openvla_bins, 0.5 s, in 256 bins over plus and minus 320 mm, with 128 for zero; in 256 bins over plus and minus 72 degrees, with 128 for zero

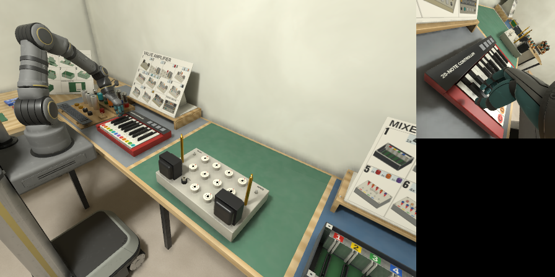R -479 -134 1126, -11 80 59, 76 46 -47, 18, tips 12 24 105, 18 55 105, 3 54 106. Base. Camera 610, 5 -83 -56

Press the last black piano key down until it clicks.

128 132 130 128 128 128 58 128 128 128 128 128 128 128 128 128 128 128 128
